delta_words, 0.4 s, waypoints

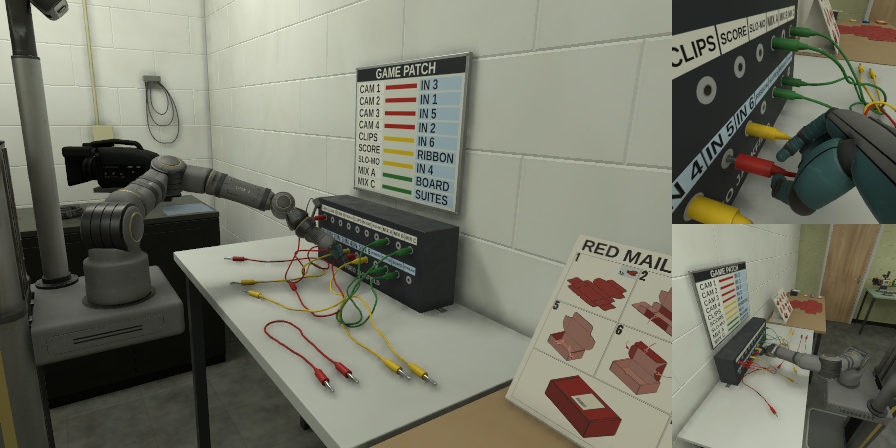R 21 387 1203, 57 75 35, 46 6 -89, 5, tips 7 31 99, 12 60 106, 5 38 54. Base. Camera 459, 0 24 97, 100 -1 0

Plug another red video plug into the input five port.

R left 2 near 1 tipaway 0 open 4t506490505i501491499m500499509 B500500500
